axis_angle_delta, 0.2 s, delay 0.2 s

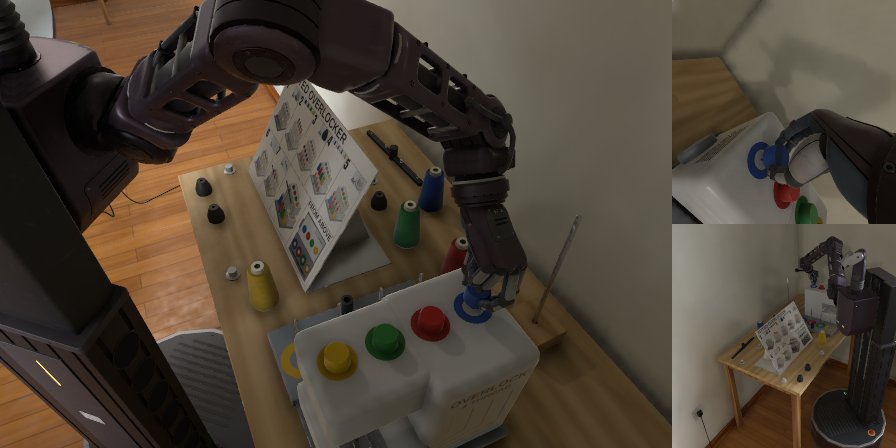R 24 -626 287, -19 16 -97, -68 -73 1, 24, tips 12 20 104, 20 56 105, 4 56 105, -8 36 47, -18 35 43. Base. Camera -359 -572 769, 66 23 -72, 30 -95 -2

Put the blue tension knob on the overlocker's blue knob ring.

position: 0.0 0.0 -1.7; gripper: 0.9; thumb: 0.2 1.8 -0.5; index: -0.1 -1.0 -0.3; middle: 0.0 -0.9 -0.3; ring: 0.0 0.0 0.0; little: 0.0 0.0 0.0
base: 0.0 0.0 0.0
